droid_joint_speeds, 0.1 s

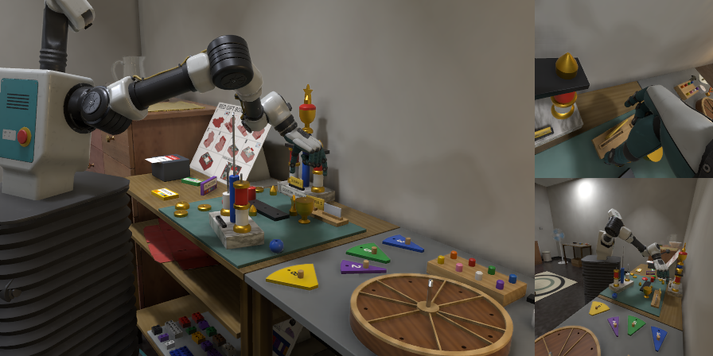R joints -15 117 111 62 -64 126, 504 -537 852, 12 2 -99, 20 -98 0, 58, tips 15 -3 125, 15 96 126, 6 44 74, -10 40 66, -21 39 60. Torso joints 181. Base. Camera -781 -1080 1210, 85 45 -27, 47 -88 0

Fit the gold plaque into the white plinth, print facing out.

[-0.37, 0.22, -0.16, 0.24, -0.01, 0.67, 0.40, 0.000, 0.000, 0.000, 0.000, 0.000, 0.000, 0.000, 0.000, 0.000, 0.000, 0.000, 0.000, 0.000, 0.000, 0.000, 0.000, 0.000, 0.000, 0.00]
